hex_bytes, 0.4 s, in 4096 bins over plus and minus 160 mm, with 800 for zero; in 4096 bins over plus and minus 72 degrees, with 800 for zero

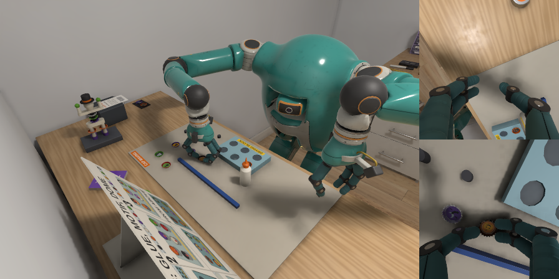R -52 546 636, 1 100 0, 92 0 -39, 22, tips 0 -23 129, 12 17 130, -12 16 130. L 259 439 390, 1 100 0, -97 1 -25, 34, tips 0 26 146, 12 -25 146, -12 -25 147. Base. Camera 557, -3 59 81, 100 5 0

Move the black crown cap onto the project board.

7FE7FB80F800800800F108008077F4800800800800800800800800800800800800BA0800800800800800800800800800800800800
